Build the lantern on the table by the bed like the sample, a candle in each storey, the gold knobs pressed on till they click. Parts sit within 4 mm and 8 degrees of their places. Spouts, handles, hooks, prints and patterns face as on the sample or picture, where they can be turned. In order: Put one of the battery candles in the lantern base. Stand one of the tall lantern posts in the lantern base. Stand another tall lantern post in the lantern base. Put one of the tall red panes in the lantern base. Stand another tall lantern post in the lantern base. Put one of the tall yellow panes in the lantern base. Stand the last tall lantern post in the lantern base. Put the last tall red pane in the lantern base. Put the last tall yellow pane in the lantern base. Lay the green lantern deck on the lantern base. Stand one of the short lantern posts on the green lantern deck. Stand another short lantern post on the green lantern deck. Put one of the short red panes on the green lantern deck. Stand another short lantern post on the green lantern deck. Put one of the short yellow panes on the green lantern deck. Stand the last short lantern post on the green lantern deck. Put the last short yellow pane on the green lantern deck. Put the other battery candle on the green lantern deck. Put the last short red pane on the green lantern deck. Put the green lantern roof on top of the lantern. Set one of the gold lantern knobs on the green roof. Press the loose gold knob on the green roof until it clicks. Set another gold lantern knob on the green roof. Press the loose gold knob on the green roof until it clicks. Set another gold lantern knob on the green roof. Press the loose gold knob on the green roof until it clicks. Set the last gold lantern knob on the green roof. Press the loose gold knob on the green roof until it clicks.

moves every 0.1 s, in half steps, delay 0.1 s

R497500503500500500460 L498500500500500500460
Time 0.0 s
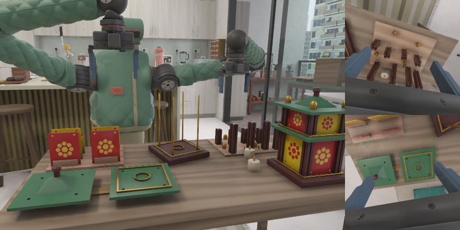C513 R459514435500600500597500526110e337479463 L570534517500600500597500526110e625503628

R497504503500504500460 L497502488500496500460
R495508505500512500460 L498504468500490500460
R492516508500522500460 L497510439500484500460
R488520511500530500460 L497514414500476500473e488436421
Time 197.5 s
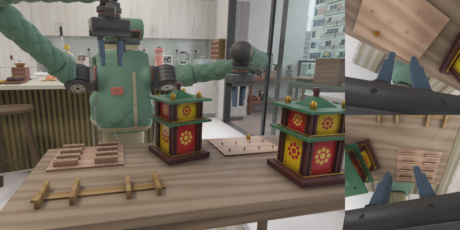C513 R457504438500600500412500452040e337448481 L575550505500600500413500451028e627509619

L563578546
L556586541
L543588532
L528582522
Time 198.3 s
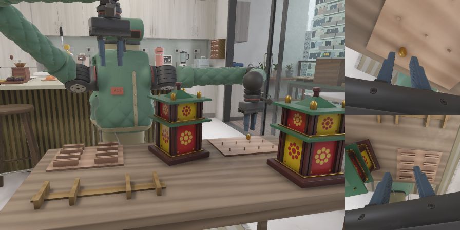C513 R456504438500600500412500452040e337448481 L589577515500600500413500451028e627523635

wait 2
L498500500
hold
L496498499
hold
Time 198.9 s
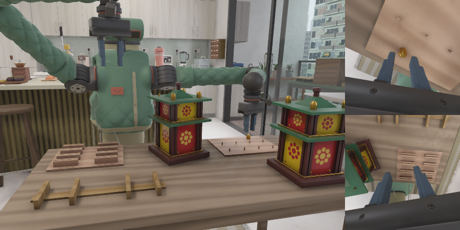C513 R457504438500600500413500452040e337448481 L589577514500600500413500451028e627522635

hold
hold
L499514502
L499528502
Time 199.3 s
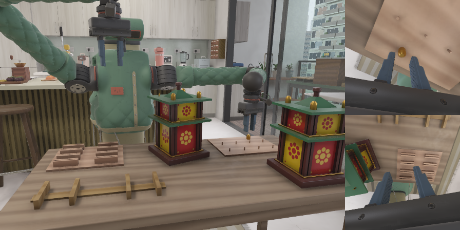C513 R456504438500600500413500452040e337448481 L589578514500600500413500451028e627522635

L499534502
L499532502e499494490
L498526500e499492490
L498518500
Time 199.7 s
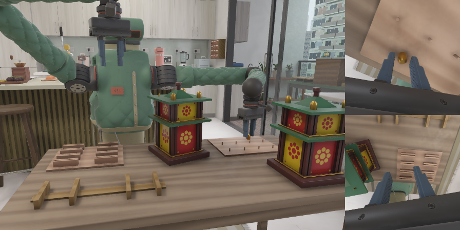C513 R457504438500600500413500452040e337448481 L589584514500600500413500451028e627522635

hold
L499504502
hold
hold
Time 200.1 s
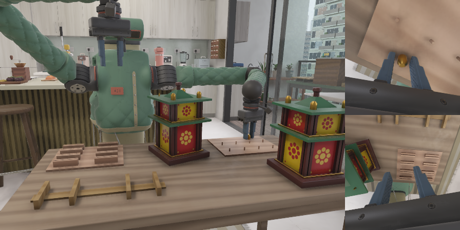C513 R456504438500600500413500452040e337448481 L589586515500600500413500451028e627523635

L498498500500500500472
hold
hold
hold
hold
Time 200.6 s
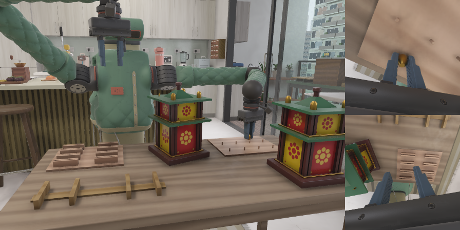C513 R457504438500600500413500452040e337448481 L589585515500600500413500451016e627523635

hold
L496494501
L496480501
L498464500
L494444501
L487424499
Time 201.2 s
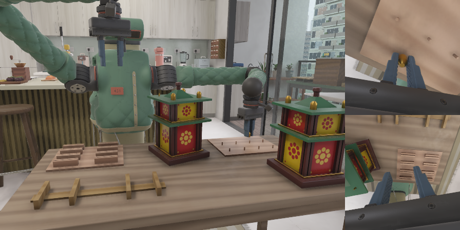C513 R457504438500600500413500452040e337448481 L589580514500600500413500451016e627522635

L475410492
L462404487
L448408482e504456450
L437416479e502446442
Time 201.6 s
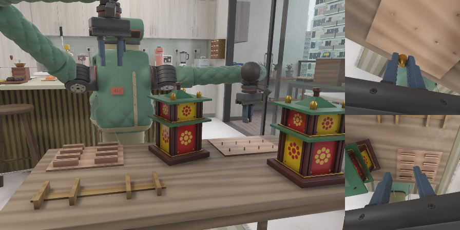C513 R456504438500600500412500452040e337448481 L583561512500600500413500451016e627516629

L428424475
L419430473
L414440470
L410446469e489438416
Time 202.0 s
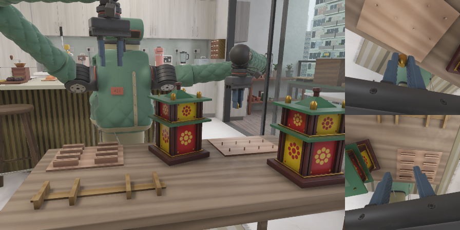C513 R456504438500600500413500452040e337448481 L568546507500600500413500451016e626505615

L405452469e484434413
L405456469e480436414
L403458467e475436409
L402458465e470436407
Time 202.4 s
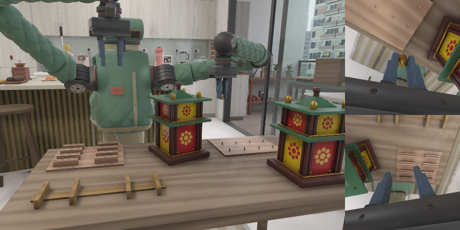C513 R456504438500600500413500452040e337448481 L548536500500600500413500451016e622492598

L402460465e467438409
L405462467e461442411
L405460469e457444412
L403460467e452444411
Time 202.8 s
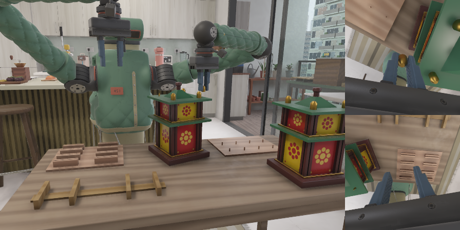C513 R456505438500600500413500452040e337448481 L528527492500600500413500451016e615479581

L400464466e446444411
L398470466e442448412
L400478466e441456414
L400486466e436462413
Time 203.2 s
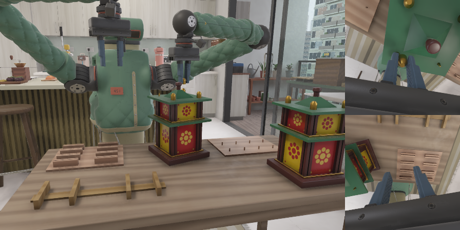C513 R456504438500600500413500452040e337448481 L508520485500600500413501451016e603468563

L410508469e442474420
L428528477e456490433
L458534488e474504455
L483530496e490510476
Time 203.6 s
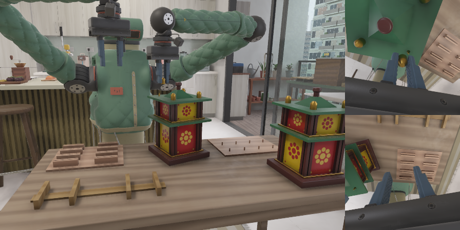C513 R456504438500600500413500452040e337448481 L491522479500600501413501451016e594464550

L498518500
hold
hold
hold
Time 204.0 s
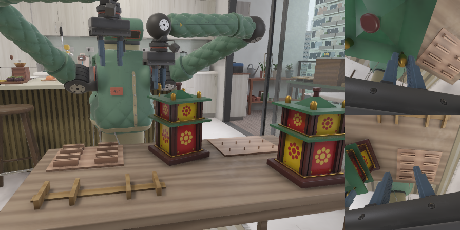C513 R456504438500600500413500452040e337448481 L490525479500600500413500451016e594465550

L499502502
hold
L499502504
L499502504
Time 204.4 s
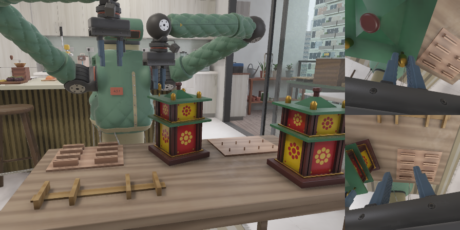C513 R456504438500600500412500452040e337448481 L490526479500600500413500451016e594465550

hold
hold
L499512502
L499524502498502499500
L499528502
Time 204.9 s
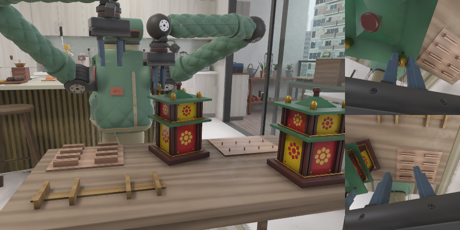C513 R456504438500600500413500452040e337448481 L490527479500600500413500451016e594466549

L498524500
L498520500
L499516502
L499512502
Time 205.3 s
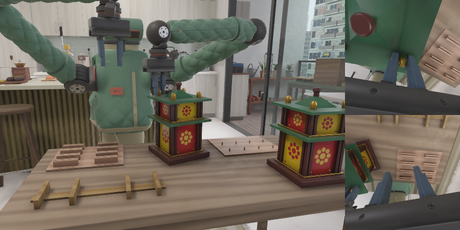C513 R456504438500600500413500452040e337448481 L490531479501600499412500452016e594468549

hold
hold
L500508502
L499504502
Le497496497
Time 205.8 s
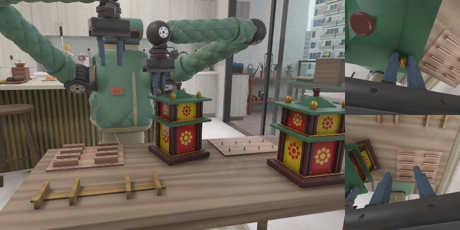C513 R456505438500600500412500452040e337448481 L490531479500600499412500452016e594468548

L499504502498500499500
hold
hold
L499500502
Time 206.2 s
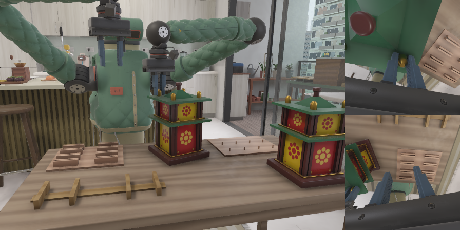C513 R456504438500600500413500452040e337448481 L490531479501600498412500452016e594467549

hold
hold
hold
L499502502500500500510
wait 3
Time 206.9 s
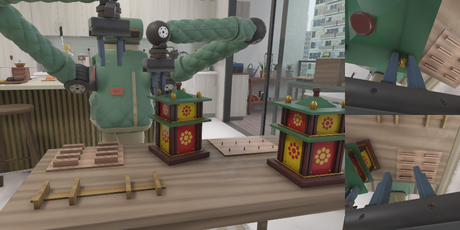C513 R456504438500600500413500452040e337448481 L490531479501600498412500452026e594467549

L498500500
L499490502
L500476502502500501500
L500472502
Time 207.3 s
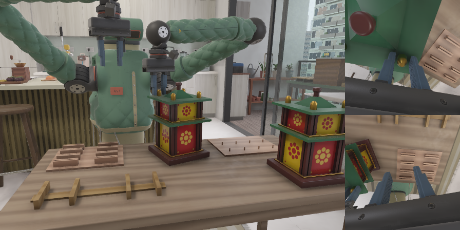C513 R456504438500600500413500452040e337448481 L490530479501600498412500452026e594466549

L499476502
L499486502
L499494502
hold
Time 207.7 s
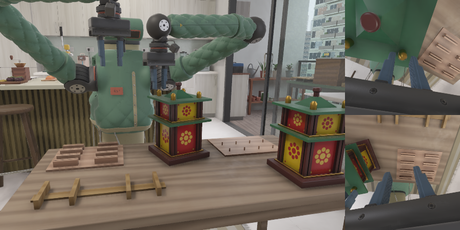C513 R456504438500600500413500452040e337448481 L490526479500600499412500452026e594466550

hold
L499502502500500500474
hold
hold
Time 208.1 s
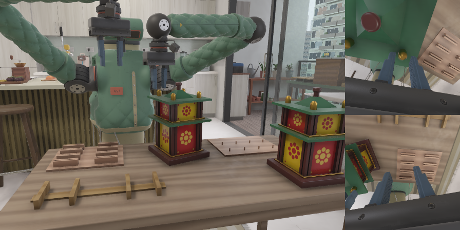C513 R456504438500600500413500452040e337448481 L490526479500600500412500452008e594466550

hold
hold
L498504500
L498508500
L499512502e496502493
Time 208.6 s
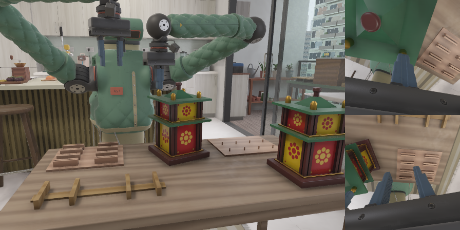C513 R456504438500600500413500452040e337448481 L490526479500600500412500452000e594466550

L499516502e496502493
L499522502
L500530502
L500538502
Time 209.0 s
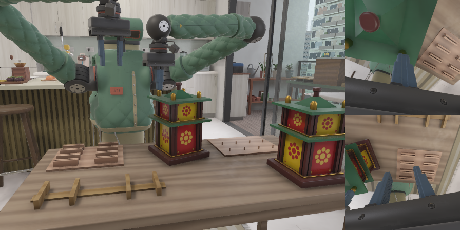C513 R456504438500600500413500452040e337448481 L490526479500600499412500452000e594466550

L500544502
L500544502
hold
L500530502
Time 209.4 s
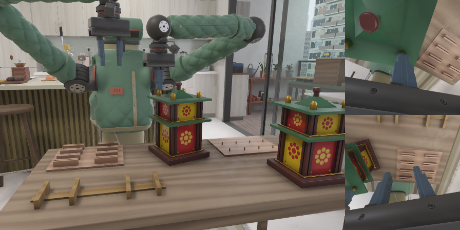C513 R456504438500600500412500452040e337448480 L490527479500600498412499452000e594466549

L500516502
L500502502e495498495
L499490502e494490500
L499486502
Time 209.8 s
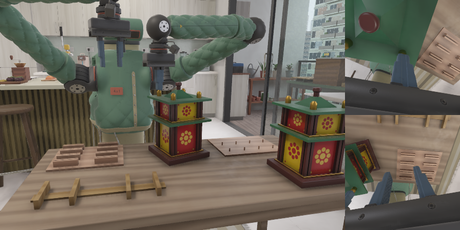C513 R456505437500600500412500452040e337448481 L490527479500600500412500452000e594465550

hold
hold
hold
hold
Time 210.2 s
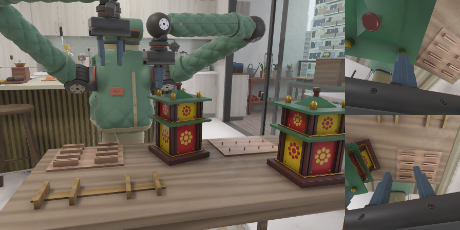C513 R456504438500600500413500452040e337448481 L490525479500600499412500452000e594465550

hold
hold
hold
hold
L515496511
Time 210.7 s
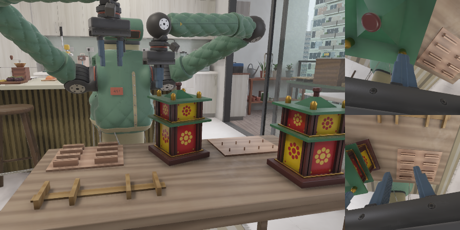C513 R456504438500600500413500452040e337448481 L490525479500600500412500452000e594465550

L536490520
L562492534e542520551
L582496545e553526571
L593498550e558536580
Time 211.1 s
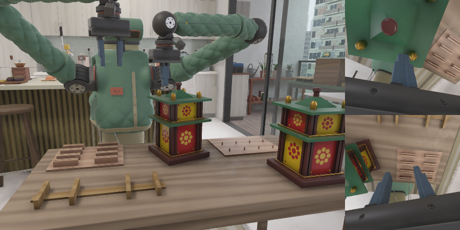C513 R456504438500600500413500452040e337448481 L499523484500600499412500452000e602468562

L598498553e557542587
L600500553e554546589
L598500553e548546591
L598504553e544552590
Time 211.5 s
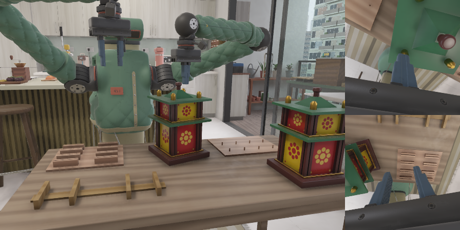C513 R457504438500600500412500452040e337448481 L520523494500600499412499452000e614478582

L596510552e539554587
L587520548e532556578
L572530539e525552564
L545536524e513536536
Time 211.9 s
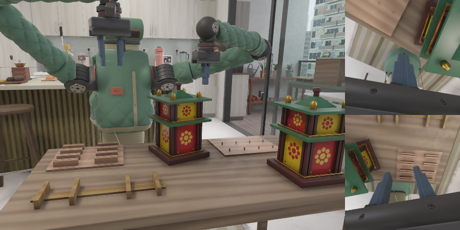C513 R457504438500600500412500452040e337448481 L540525504500600499412499452000e622490601

L519532512
L503520503
hold
hold
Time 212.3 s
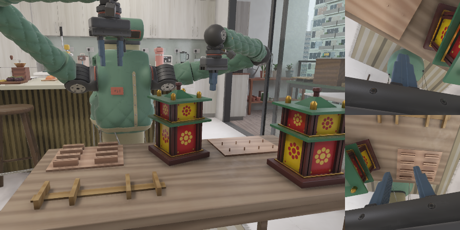C513 R456504438500600500412500452040e337448481 L545531507500600500412500452000e623493604

hold
L499500502
hold
L497498503
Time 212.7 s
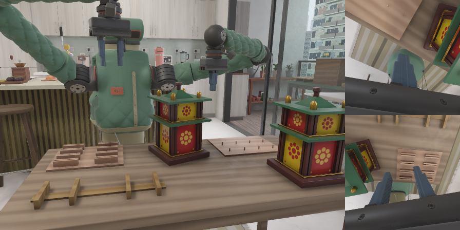C513 R457504438500600500413500452040e337448481 L545531507500600499412500452000e623493604

hold
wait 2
L498500500500500500540
L498500500500500500540
L496502501500500500540
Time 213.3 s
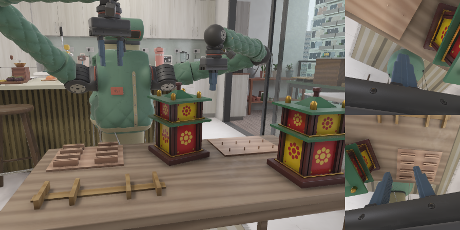C513 R456504438500600500412500452040e337448481 L545530507500600500412500452000e623493604

L497502503500500500540
L499500502500500500539
hold
hold
